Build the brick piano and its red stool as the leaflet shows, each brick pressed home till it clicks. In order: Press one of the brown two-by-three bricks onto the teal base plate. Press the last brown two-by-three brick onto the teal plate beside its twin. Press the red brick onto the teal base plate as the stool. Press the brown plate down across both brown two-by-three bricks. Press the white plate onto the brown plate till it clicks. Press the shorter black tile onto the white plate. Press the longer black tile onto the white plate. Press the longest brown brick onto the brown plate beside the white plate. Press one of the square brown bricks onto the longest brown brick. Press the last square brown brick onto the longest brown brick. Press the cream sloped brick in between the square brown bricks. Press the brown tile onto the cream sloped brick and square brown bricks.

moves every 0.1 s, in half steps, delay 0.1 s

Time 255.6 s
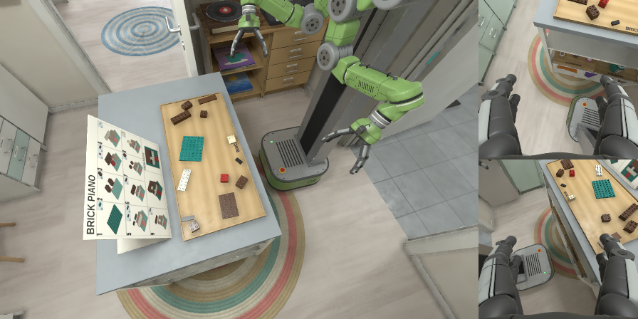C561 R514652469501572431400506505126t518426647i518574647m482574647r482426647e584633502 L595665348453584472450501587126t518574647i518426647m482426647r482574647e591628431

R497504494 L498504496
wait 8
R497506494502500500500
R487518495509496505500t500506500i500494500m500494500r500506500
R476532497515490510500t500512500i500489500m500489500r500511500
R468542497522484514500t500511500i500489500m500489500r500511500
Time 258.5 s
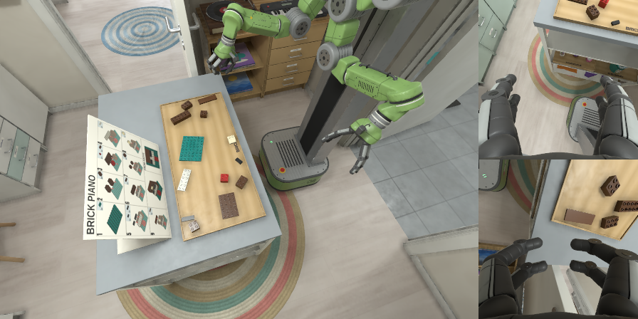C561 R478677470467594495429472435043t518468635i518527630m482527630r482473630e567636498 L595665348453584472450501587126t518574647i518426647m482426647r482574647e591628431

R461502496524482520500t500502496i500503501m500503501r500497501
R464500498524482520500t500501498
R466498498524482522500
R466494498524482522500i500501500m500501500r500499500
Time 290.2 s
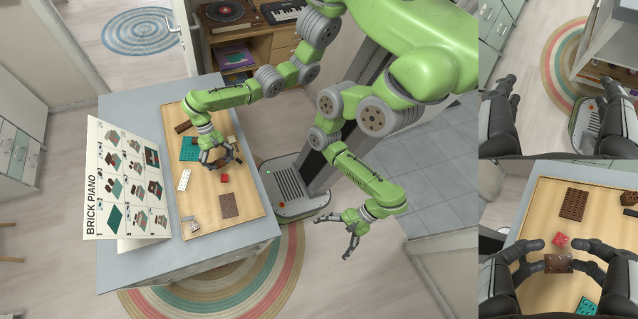C561 R482685349527582449411501455036t518474631i518526631m482528631r482472631e529645417 L591709284455584469446501584126t518574647i518426647m482426647r482574647e583670370

R435498535506534503500m500490496
R435500535506534503500
R435500535506534501500r500510496
R437504533506534501500
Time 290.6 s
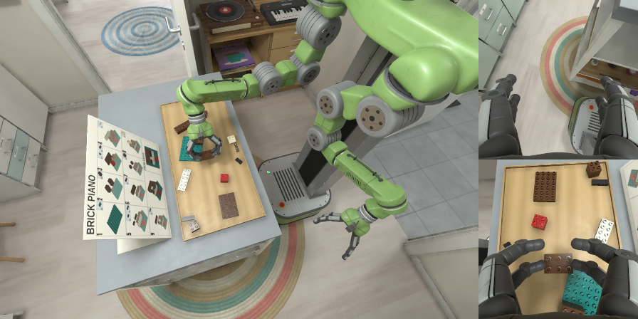C561 R468684357512585448402501479036t518474631i518526631m482528631r482472631e526645420 L591709284454584469446501584126t518574647i518426647m482426647r482574647e583670370

R439508530506532501500m500489496r500511496
R448512525504526502500
R460518520504522502500
R475526511502514502500m500488495r500512495
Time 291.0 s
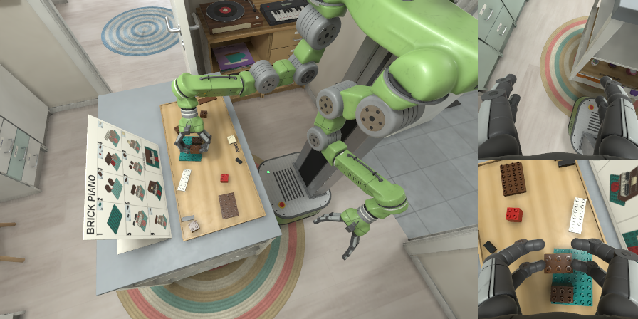C561 R457686363501587450400501500036t518474631i518526631m482528631r482472631e524645421 L591709284455584469446501584126t518574647i518426647m482426647r482574647e583670370

R488526503500506502500
R494518501r500513495
hold
Rm500487495
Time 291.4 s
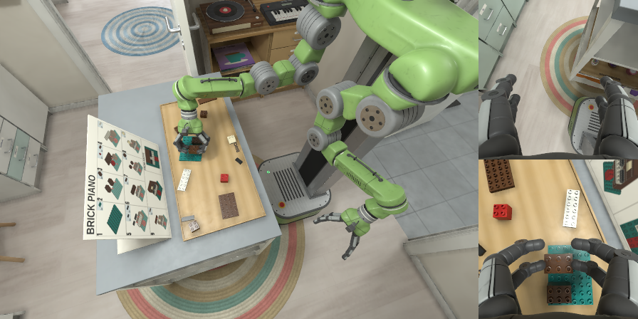C561 R456689364499587450400500503036t518474631i518526631m482528631r482472631e525647422 L591709284455584469446501584126t518574647i518426647m482426647r482574647e583670370

Rr500514495
R496508498
R498516496502500500500r500514494
R498522496m500486494
R496522496r500515494
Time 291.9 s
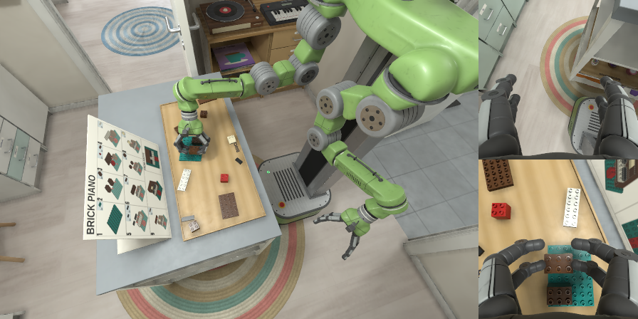C561 R456691364499587451400500503036t518474631i518526631m482528631r482472631e525647422 L591709284455584469446501584126t518574647i518426647m482426647r482574647e583670370

R496518498
R496516498m500485494
R496518498r500516493
R496514498
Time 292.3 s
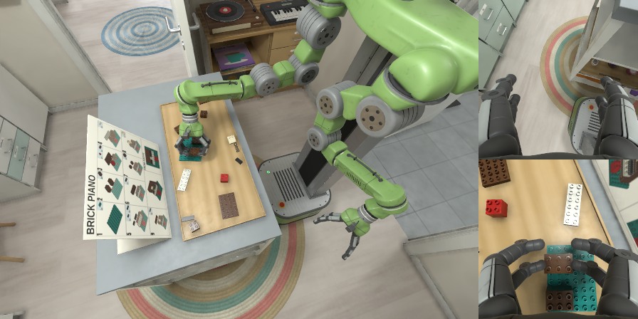C561 R456694364499587451400500503036t518474631i518526631m482528631r482472631e525649422 L591709284455584469446501584126t518574647i518426647m482426647r482574647e583670370

R496510498
R496510498m500484493r500517493
R496510498
R496510498r500517492
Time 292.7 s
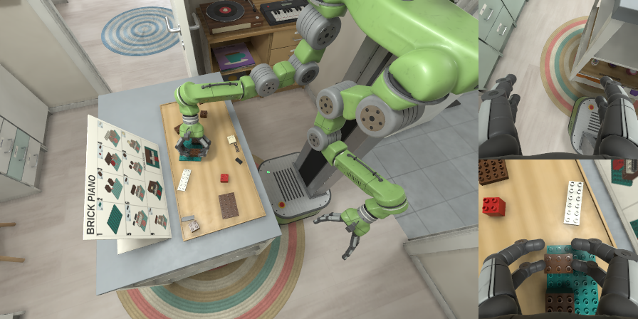C561 R456695364499587451400500503036t518474631i518526631m482528631r482472631e525649422 L591709284455584469446501584126t518574647i518426647m482426647r482574647e583670370

R496512498m500483493
R496518498r500518492
R496526498
R496530498
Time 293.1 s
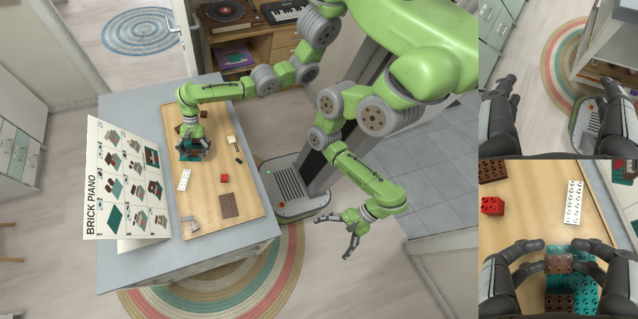C561 R456696364498587451400499503036t518474631i518526631m482528631r482472630e525650422 L591709284454584469446501584126t518574647i518426647m482426647r482574647e583670370

R496532498m500482493r500519492
R496530500m500482493
R496532500m500482493r500520493
Rr500521493
